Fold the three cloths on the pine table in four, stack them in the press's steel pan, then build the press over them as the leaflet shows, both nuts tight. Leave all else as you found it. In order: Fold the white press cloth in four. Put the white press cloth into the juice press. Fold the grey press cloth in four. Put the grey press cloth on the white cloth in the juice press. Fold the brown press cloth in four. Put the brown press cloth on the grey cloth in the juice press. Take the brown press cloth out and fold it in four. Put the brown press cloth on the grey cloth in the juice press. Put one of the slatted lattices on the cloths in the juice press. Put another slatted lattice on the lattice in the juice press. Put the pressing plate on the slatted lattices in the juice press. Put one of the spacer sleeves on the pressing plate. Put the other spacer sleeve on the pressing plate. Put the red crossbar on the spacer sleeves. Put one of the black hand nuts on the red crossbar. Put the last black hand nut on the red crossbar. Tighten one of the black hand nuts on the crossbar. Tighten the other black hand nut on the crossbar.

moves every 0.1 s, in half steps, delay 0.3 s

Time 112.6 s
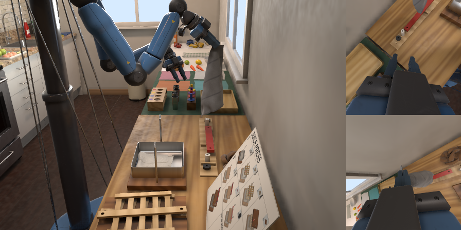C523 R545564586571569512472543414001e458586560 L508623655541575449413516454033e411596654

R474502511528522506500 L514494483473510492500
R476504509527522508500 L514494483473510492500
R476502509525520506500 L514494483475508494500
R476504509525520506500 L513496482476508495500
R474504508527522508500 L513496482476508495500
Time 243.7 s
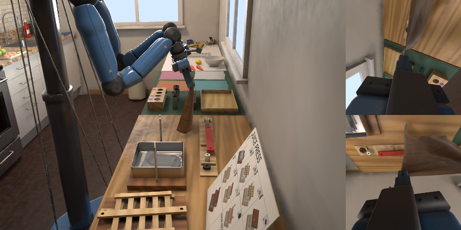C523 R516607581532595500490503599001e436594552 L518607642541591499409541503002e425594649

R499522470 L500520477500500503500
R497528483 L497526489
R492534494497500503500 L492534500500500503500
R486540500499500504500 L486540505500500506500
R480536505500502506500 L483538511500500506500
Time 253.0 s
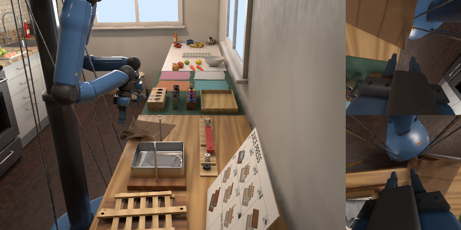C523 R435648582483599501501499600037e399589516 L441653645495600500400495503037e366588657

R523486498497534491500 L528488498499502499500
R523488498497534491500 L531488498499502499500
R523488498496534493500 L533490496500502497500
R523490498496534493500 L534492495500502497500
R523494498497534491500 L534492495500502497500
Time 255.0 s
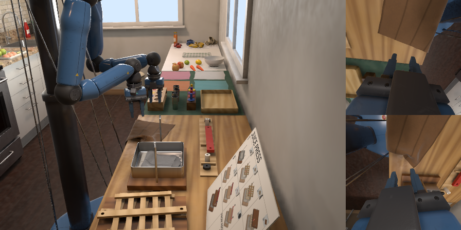C523 R455642579503600495598498518037e400591523 L473648638500600500401500513037e395596653

R514506497499534499500 L530504488500502500500
R513508496499536499500 L530506485499504501500
R514514492500536497500 L530508485
R516518493500534497500 L530512485499502501500
R514522492500534500500 L530516482500504503500
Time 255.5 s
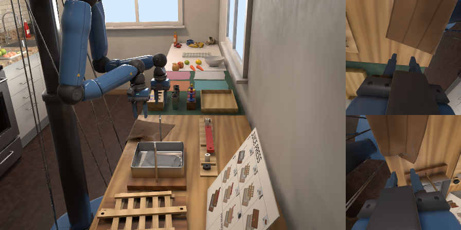C523 R459643578502600492599496484037e401592526 L481649634499600500401499516037e404596651

R514526492500536500500 L529518481
R516528490499536499500 L527518482500502500500
R516530490500532500500 L523520483501504501500
R517532489500530500500 L520522483500504503500
R517532489499524501500 L517526486499504501500
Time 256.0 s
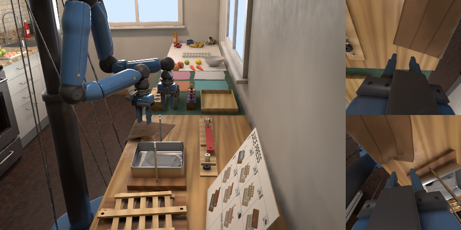C523 R463649576501600491589495455037e401593529 L488653630497600500402497519037e411596649

R514532489500516503500 L513528488499504501500
R510528490500510503500 L507524490499504501500
R509522492500508500500 L504518493500504500500
R504512496500504500500 L503508497
L501500499500500500500
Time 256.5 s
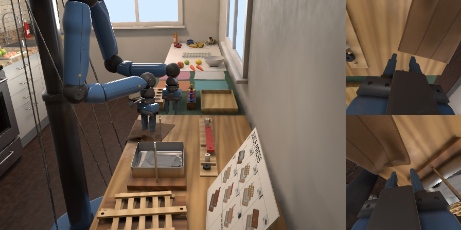C523 R467658572497600491577497436037e402594533 L493660626495600500403495522037e419595647

hold
hold
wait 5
R503512497503500500500 L500512500500502500500
R507524493507498502500 L500522497501506501500
R509532492510496502500 L500528497501510501500
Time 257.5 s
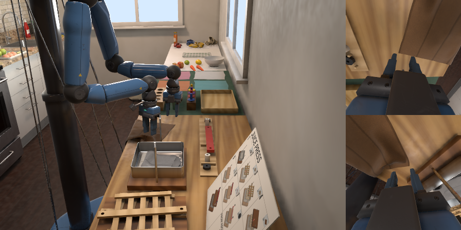C523 R468660572497600491575497434037e403594534 L493662625495600500403495524037e420594647

R510538490511496500500 L501534496501510501500
R509538492513496502500 L500534497501512501500
R506534497513494502500 L500532497501512501500
R503530500508496500500 L499528499500508500500
R500524500 L499522499
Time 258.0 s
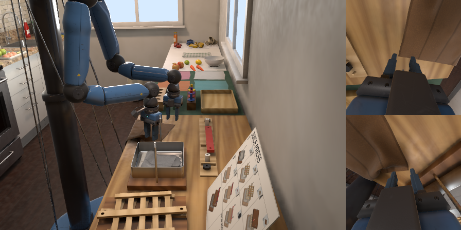C523 R470669570495600499577503436037e402594537 L494669625493600501405493530037e423594646

R500518500 L499518501
R500512500 L500514500
R500508500 L500508500
R500504500500500500492 L499504499501500499493
R497504503 L496504501
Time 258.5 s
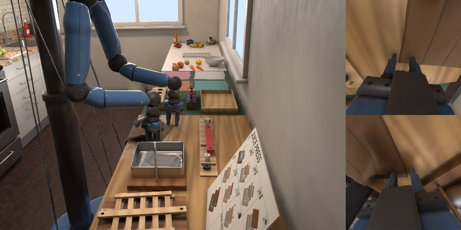C523 R471676570495600504578507438037e403594538 L493676625493600502407493535037e424593645

R496504504500500500485 L491504503499500501485
R493502507 L489504503500500503500
R490502507501500501490 L487504504501500501480
R490502507501500501490 L486504505
R490502507500500500493 L484502507500500503492
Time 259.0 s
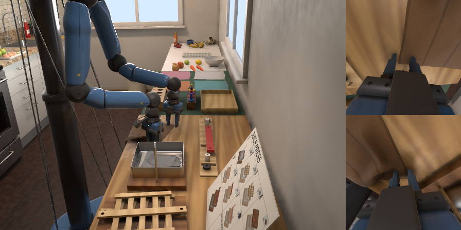C523 R470676570495600504578506438022e403594537 L493676625494600502407494535028e423594645

R489502508500500500493 L486502505500500503492
R490502507501500501493 L489504505
hold
L496504501
R497502500500500500494
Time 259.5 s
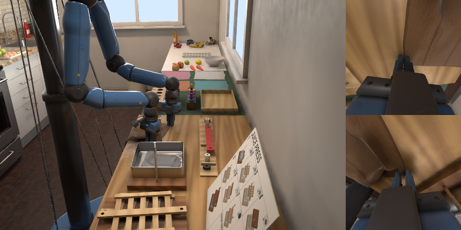C523 R468676572495600504578506438014e402594536 L491676625494600502407493535008e421594646

R499504501500500500495
hold
hold
hold
hold
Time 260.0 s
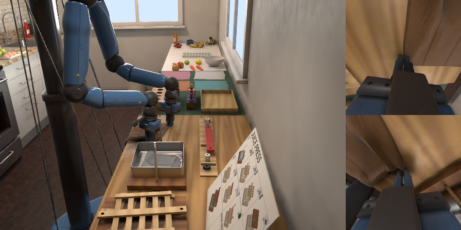C523 R468676572495600505578507438008e402594536 L490676626494600502407493535008e421594646

hold
hold
hold
hold
hold
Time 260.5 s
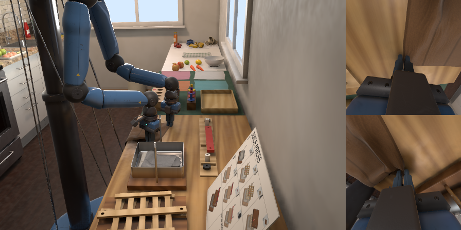C523 R468676572495600505578507438008e402594536 L490676626494600502407493535008e421594646

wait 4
R500504500 L499502501
R500502500 L499498501
R501498499 L499494501
R501492499 L501490501500500500495
R501488499 L503488500
R503488500 L500488500
R503488500 L500488500
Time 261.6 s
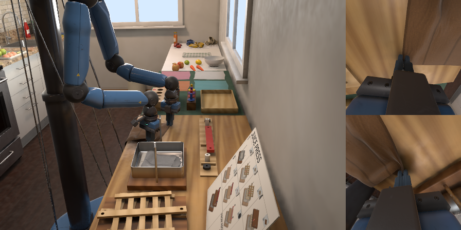C523 R468675572495600505578507438002e402594536 L490675626493600502407493535006e420595646

R503488500 L501490499
R500492500 L503492500
R500496500 L503494500
hold
R500498500
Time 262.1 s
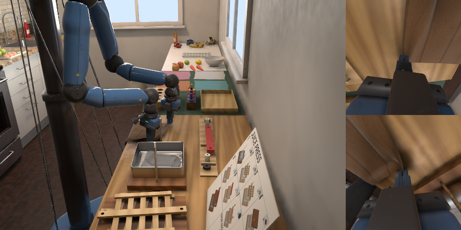C523 R468672572495600505578507438002e401594536 L490672626493600502407493535001e420595646

hold
hold
hold
hold
hold
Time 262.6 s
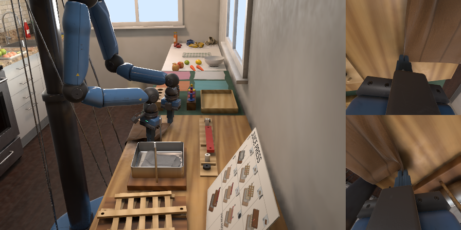C523 R468671572495600505578507438002e401594536 L490672626493600502407493535001e420594646

hold
hold
hold
hold
hold
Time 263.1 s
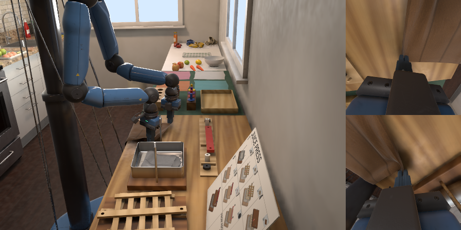C523 R468672572495600505578507438002e401594536 L490672626493600502407493535001e420594646

hold
hold
hold
hold
hold
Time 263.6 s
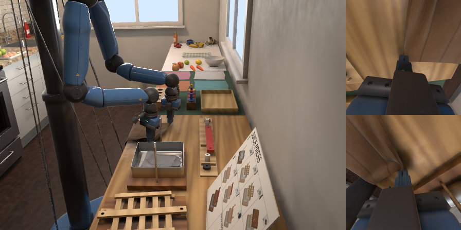C523 R468672572495600505578507438002e401594536 L490672626493600502407493535001e420594646

hold
hold
hold
L500502497499500496532
L501502496497500491538
L500502497
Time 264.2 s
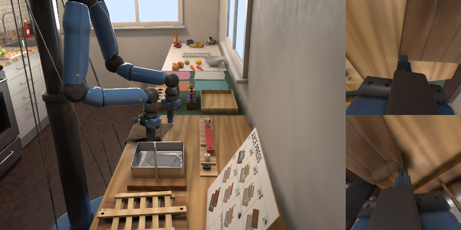C523 R468672572495600505578507438002e401594536 L490672626493600502407493535000e420594646

L499504499499500499540
L500508500
L501508501
L500510500
L499514499
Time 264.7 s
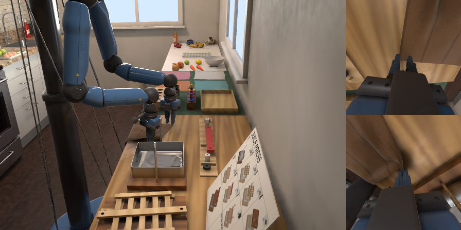C523 R468672572495600505578507438002e401594536 L490673625497600501406497535035e418595647

L500514500
L500514500500500500494
L499508501
L494504503500500500488
L491504503
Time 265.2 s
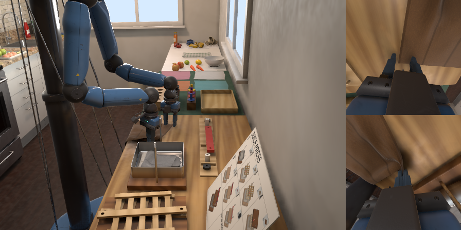C523 R468672572495600505578507438002e401594536 L491676625497600501406497535040e419595647

L494504503499500499491
L494506503
L493506504500500500493
L490506504
L491506503500500500492
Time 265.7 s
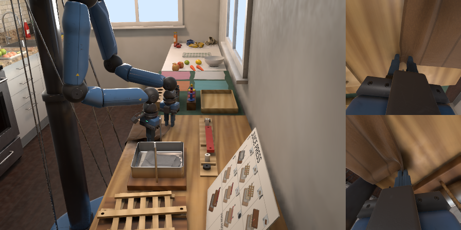C523 R468672572495600505578507438002e401594536 L490676626497600501406497535022e418595647

L489506505500500500492
L490506504
L490506504500500500495
hold
L496506501
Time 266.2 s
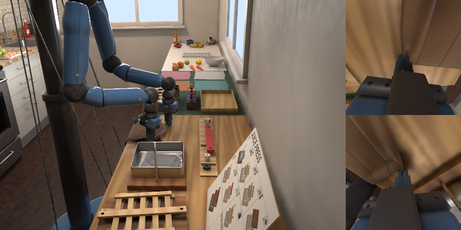C523 R468672572495600505578507438002e401594536 L488676626498600500406498535005e416595648

hold
hold
hold
hold
hold
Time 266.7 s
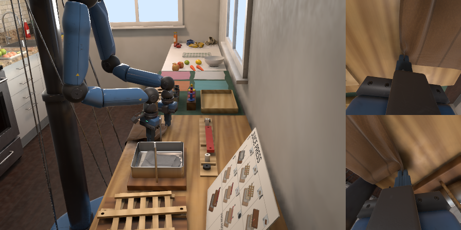C523 R468672572495600505578507438002e401594536 L487676626498600500406498535002e415595648

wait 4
R503496500497500500500 L496500504
R506494500497498500500 L497494506500498503500
R510490502497494500500 L501486507500496503500
R514490503494494500500 L506480509
R520490506494492500500 L505480511499494501500
R527490508496490501500 L507482516500492503500
R534490512496490501500 L512484521501490504500
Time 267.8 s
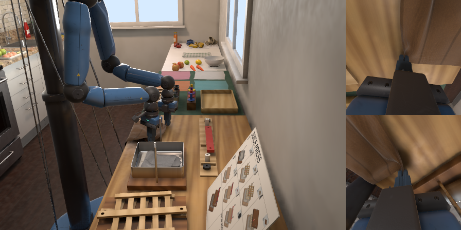C523 R470670572495600503580506440002e402594536 L487675627497600500406497534002e415595648

R544490516497490500500 L519488526501488504500
R548492518497490503500 L522492526501488504500
R549494519497488503500 L525492526503490503500
R549498519500484503500 L525494526501490501500
R549500519503482503500 L525496523500490503500
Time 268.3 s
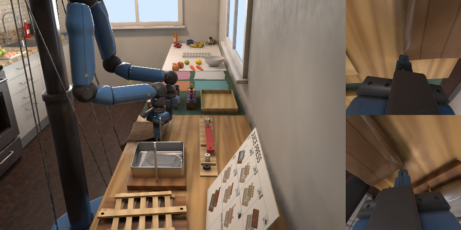C523 R479667575494600498585504448003e414596542 L491670633494600500403494525002e418595648

R548500518503480503500 L528496520501490504500
R549500516500480503500 L531498520503488503500
R549500516500480503500 L532500519501488501500
R551502515503480503500 L532500516501490501500
R549504514504480501500 L532498513501492501500
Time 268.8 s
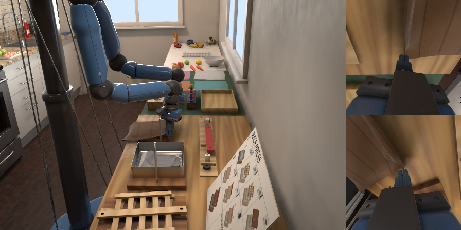C523 R493667581491600497592507463002e429595549 L498669640491600500402491516002e427593649

R546504511506480500500 L531500512501494501500
R548504509506480500500 L531502512500494500500
R547506508504480499500 L532504510500494500500
R541506508504482499500 L530504508501494499500
R535506505503486500500 L525504506501496499500
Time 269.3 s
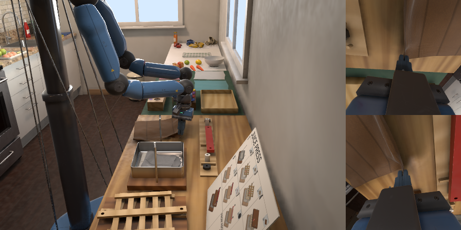C523 R505668584490599498597510479002e440593554 L506669644489599500401489508002e435590649

R528504503503488500500 L520504503500498500500
R520504503503492500500 L516502502500498500500
R510502502501496499500
hold
hold
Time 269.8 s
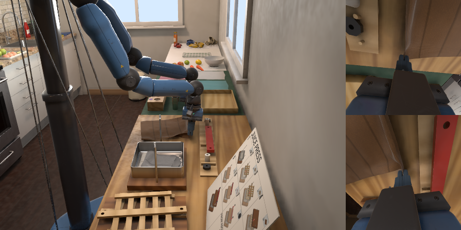C523 R516670586489599500599511496002e451589557 L514670646489599500401489504002e444586649

hold
hold
hold
hold
hold
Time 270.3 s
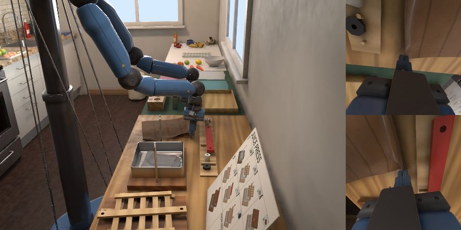C523 R517670586490599500599510497002e452589558 L515670646489599500401489503002e445586649

hold
hold
R497488500500500497500 L500492500500498497500
R494476500500500494500 L499482499500498494500
R490464498499500493500 L496472499500500492500
R489456497500500492500 L497464500499500490500
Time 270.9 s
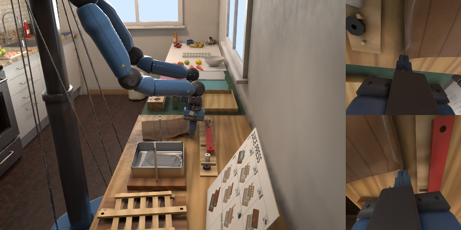C523 R517669586491600500600509497002e451589557 L515670646490600500401490503002e445586649

R490448498500500489500 L497456500499500490500
R490442498499500487500 L499450499500500489500
R492438500499500487500 L500444497500500486500
R493436498499500487500 L501436499500500486500
R493432498499500487500 L500430500499500487500
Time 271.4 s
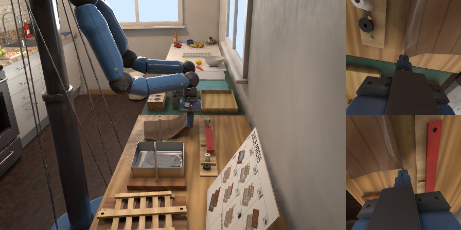C523 R515658586499600500600501497002e443592555 L514661646499600500400499503002e437590650

R494428500500500486500 L500428500499500487500
R497428500500500486500 L503428500500500486500
R500430500499500487500 L504428499500500486500
R503430500499500487500 L504428499500500486500
R504430499499500484500 L504430499499500484500
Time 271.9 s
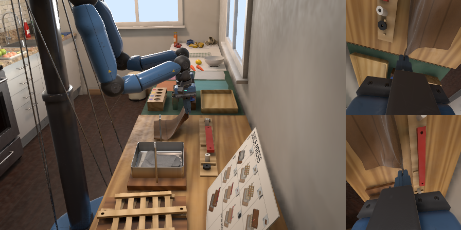C523 R513639586513599500599487497002e435594552 L514642645512599500401512503002e429593650

R504432499499500484500 L504432499499500484500
R506434500500500486500 L506434500500500486500
R507438499499500487500 L507438499499500487500
R509444497499500487500 L509444497499500487500
R508454500499500490500 L510454499500500489500
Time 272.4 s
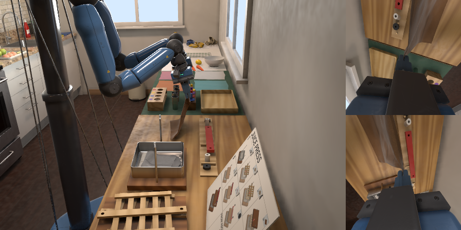C523 R514618586528596500596472497002e434595552 L516620645528596499404528503002e425593650

R508462500500500492500 L507462499500500492500
R507472499500500494500 L507472499500500494500
R504480499499500496500 L506480500499500496500
L503490500
hold
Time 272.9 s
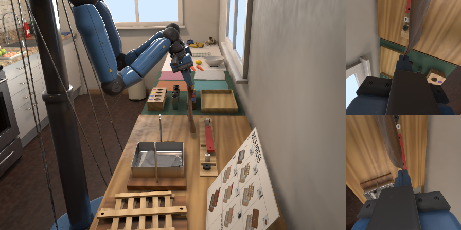C523 R516606585536593499593464497002e435594553 L518609645536593499407536503002e427593650

hold
hold
R501498499 L499500499501500499500
hold
hold
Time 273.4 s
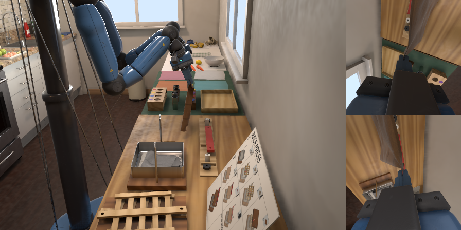C523 R517605585538593499593462498002e436594554 L518607645537593499407537503002e428593650

hold
hold
hold
hold
hold
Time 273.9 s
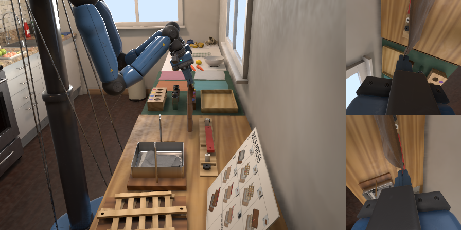C523 R517604585538593499593462498002e436594554 L518607645537593499407537503002e427593650

hold
hold
hold
hold
hold
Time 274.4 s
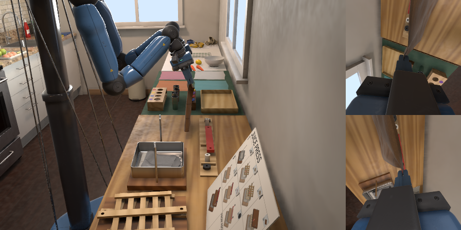C523 R517604585538593499593462498002e436594554 L518607645537593499407537503002e427593650

hold
hold
hold
hold
hold
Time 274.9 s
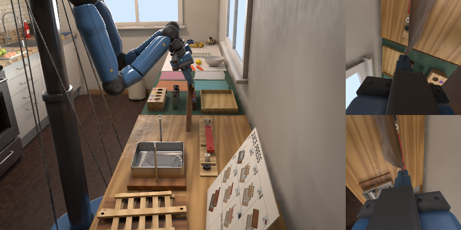C523 R517604585538593499593462498002e436594554 L518607645537593499407537503002e427593650

hold
hold
hold
hold
hold
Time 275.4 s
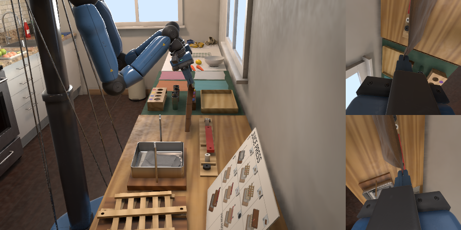C523 R517604585538593499593462498002e436594554 L518607645537593499407537503002e427593650

hold
hold
hold
hold
hold
